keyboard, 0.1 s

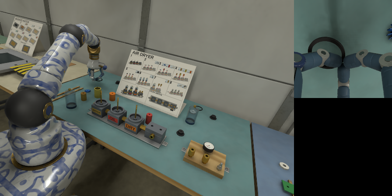R -293 471 1013, 0 100 0, -87 0 -50, 3, tips 0 -11 132, 8 5 132, -7 5 132. Base. Camera 510, 6 48 87, 99 -13 0

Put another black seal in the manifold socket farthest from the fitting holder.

> d6 r11 s21 e1 x3 middle -2 -1 0
